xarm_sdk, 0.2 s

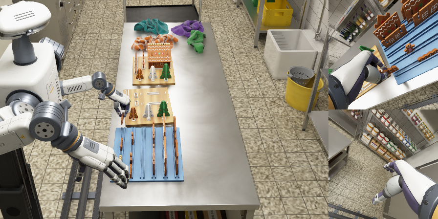R 365 -508 1429, 0 0 -100, 100 0 0, 96, tips 15 -12 123, 21 106 124, 4 106 125, -13 107 122, -28 104 102. L 331 402 949, 0 0 -100, -100 -2 0, 0, tips 15 -37 124, 17 -54 126, 6 -44 66, -10 -40 59, -21 -40 53. Base. Camera 511 -1254 2189, 1 81 -59, 100 -1 1
right.set_servo_cartesian([365.2, -507.8, 1429.3, -180.0, 0.0, 90.0])
right.set_gripper_position(850)
right.move_thumb(14.9, -12.0, 123.1)
right.move_index(21.1, 105.7, 124.2)
right.move_middle(3.9, 106.3, 125.3)
right.move_ring(-12.6, 106.7, 121.6)
right.move_little(-28.1, 104.4, 102.2)
left.set_servo_cartesian([331.2, 402.0, 949.2, 179.9, 0.2, -88.7])
left.set_gripper_position(0)
left.move_thumb(14.9, -36.6, 123.9)
left.move_index(17.0, -54.4, 125.8)
left.move_middle(6.0, -43.8, 66.2)
left.move_ring(-9.6, -39.9, 58.6)
left.move_little(-21.2, -39.8, 53.3)
base.move(0.0, 0.0, 0.0)

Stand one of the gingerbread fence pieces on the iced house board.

right.set_servo_cartesian([365.4, -507.0, 1429.7, -180.0, 0.0, 90.0])
left.set_servo_cartesian([331.5, 453.6, 964.6, 180.0, -0.3, -87.9])
left.move_thumb(16.1, -47.7, 120.5)
left.move_index(18.3, -43.0, 121.7)
left.move_middle(6.0, -43.8, 64.1)
left.move_ring(-9.6, -40.8, 57.5)
left.move_little(-21.0, -40.2, 52.7)
